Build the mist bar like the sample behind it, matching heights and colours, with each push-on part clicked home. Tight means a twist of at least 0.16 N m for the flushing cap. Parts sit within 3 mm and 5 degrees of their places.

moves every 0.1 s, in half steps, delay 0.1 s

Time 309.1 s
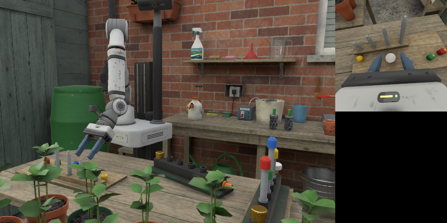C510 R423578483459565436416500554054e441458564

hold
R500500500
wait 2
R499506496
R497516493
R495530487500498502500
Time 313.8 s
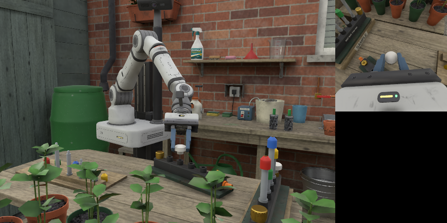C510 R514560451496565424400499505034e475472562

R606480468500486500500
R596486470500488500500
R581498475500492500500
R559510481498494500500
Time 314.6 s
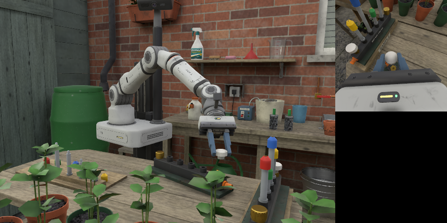C510 R539563443503565424400499495034e486488556

R498512500
R498506500
hold
R500500500
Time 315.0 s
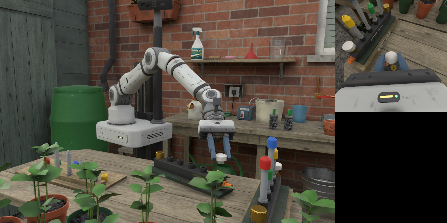C510 R538565443503565424400500495034e486489556

hold
hold
hold
R496508513
R494518523
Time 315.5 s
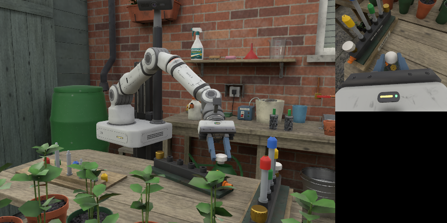C510 R538566444503565424400500495034e486488556

R494524523
R495524515
R497524507502500502500
R498522502
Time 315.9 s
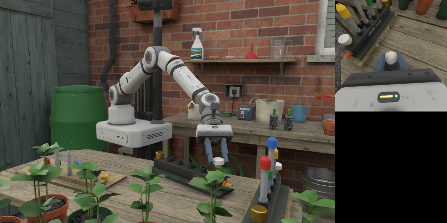C510 R537571447503565424400499495034e487488557

R500522502
R500522500
R500526500
R500528498502500500500
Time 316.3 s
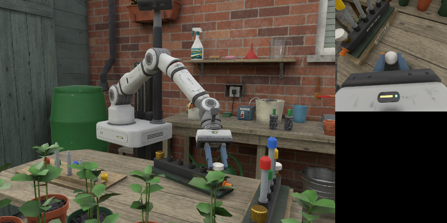C510 R537575448503565424400499495034e487490556

R500536498504500499500
R500544498506500501500
R499546496
R499546496508500500500
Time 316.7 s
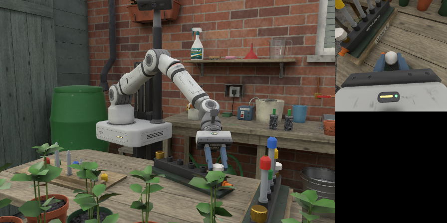C510 R537575448503565424400499495034e488491556

hold
hold
R499532496506500501500
R500518498504500501500
R500506498
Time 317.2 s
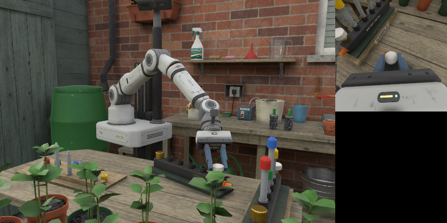C510 R537575448503565424400499495034e488490556

R500496498502500502500
hold
R500494498500500500500
hold
hold
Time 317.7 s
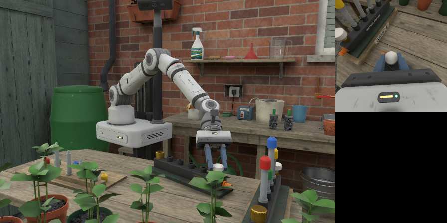C510 R537575448503565424400500495034e487490556

hold
R500496498500500502513
R500498498
R500500498
hold
R500500500500500500500
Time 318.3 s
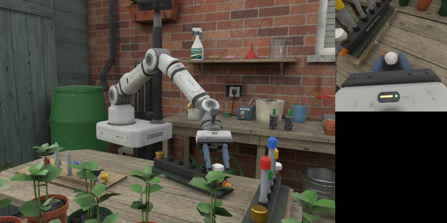C510 R537575447503565424400499495047e488490556

hold
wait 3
R500490500
R500478500
R494464503
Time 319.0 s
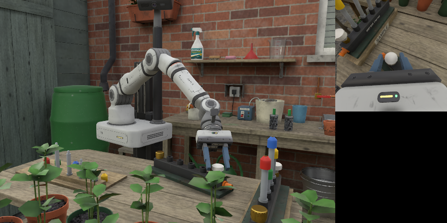C510 R537573447503565424400499495047e487489557

R483460507
R460466516500504500500
R436476526500508500500
R411488535500510500500
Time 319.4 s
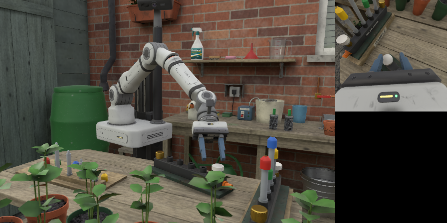C510 R530566450501565424400499498047e483480560

R396496542500514500500
R391502545502516500500
R389504546502516500497
R388504544500518500500
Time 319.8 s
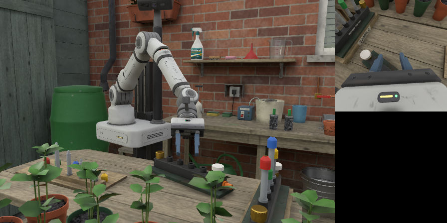C510 R509566459494566425400500507044e474469564

R386504544500518502500
R388504544502520502500
R388502542502520500500
R385502540500522500500
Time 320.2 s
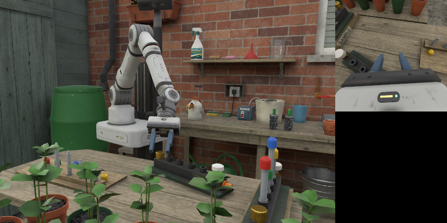C510 R486567468485566426402500520044e465461568

R386502542500522500500
R388502542500524502500
R388500542500524502497
R388500542502524500500
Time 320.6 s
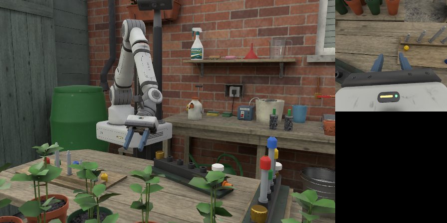C510 R463567476473566430407500535044e457456571

R386502542502524500500
R386502542500526500500
R388502542500528500500
R388500542500528500500
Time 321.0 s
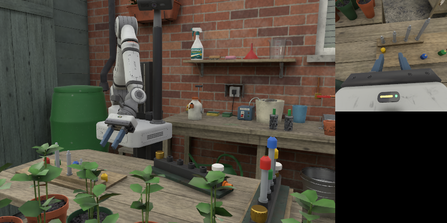C510 R440568484462566436414500551041e448452573

R386500544500528502500
R386502544500528502500
R388504544502528500500
R388504544502528500500
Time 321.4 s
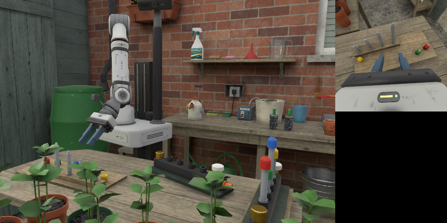C510 R417568493450567445426500567041e440450574

R392506543500528500500
R406512540500526500500
R422518531500520500500
R447526520500512502500
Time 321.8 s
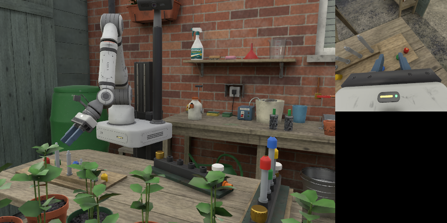C510 R397570501442567454438500579041e432450573

R470534512
R489532506
R496524503500500500500
R500514502
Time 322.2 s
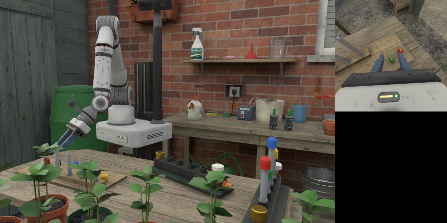C510 R393576502440567455440500580041e430454569

R500506500
hold
hold
R498508498
R495520497
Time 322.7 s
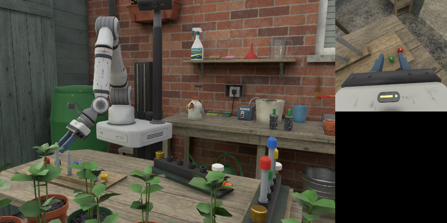C510 R393577502440567455440500580041e430454568

R493536493
R492544491
R493544493
R495536495
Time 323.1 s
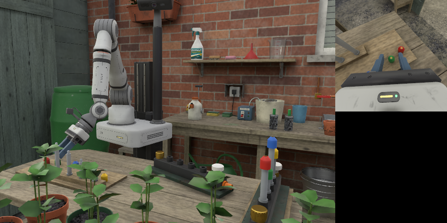C510 R391585501440567455440500580041e429460561

R498526498
R500516500
R500508500
hold
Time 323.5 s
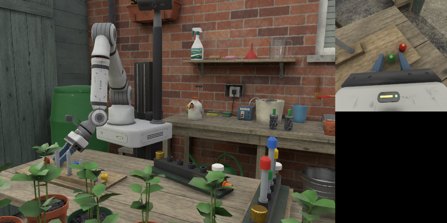C510 R391590500440567455440500580041e428463557

hold
R500498500500500500460
hold
hold
hold
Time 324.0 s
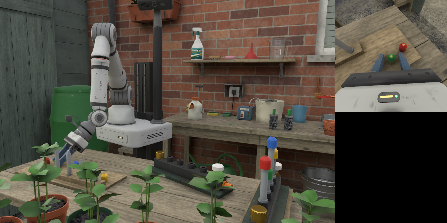C510 R391590500440567455440500580033e428463558

hold
hold
hold
hold
R500490500
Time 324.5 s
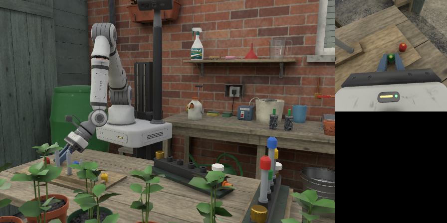C510 R391590500440567455440500580020e428463558

R500478500
R506462497
R512450490500498500500
R531446472500490500500
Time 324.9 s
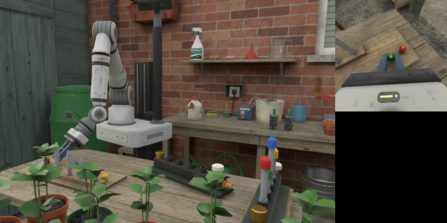C510 R392583499441567455439500580020e429459562

R552448453500484500500
R569454436500478500500
R580460426500474500500
R581462422500472498500
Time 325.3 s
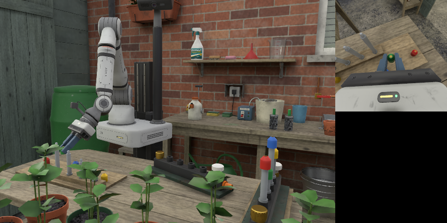C510 R405573488447567447429499570020e435455567

R580464418500474498500
R576464416498474500500
R575464414498476500500
R573462415500478500500
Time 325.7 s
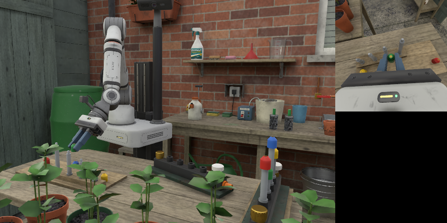C510 R420566471457566439418500557020e440456566

R571462415500478498500
R564466421500480498500
R556474428500484500500
R544488441500490500500
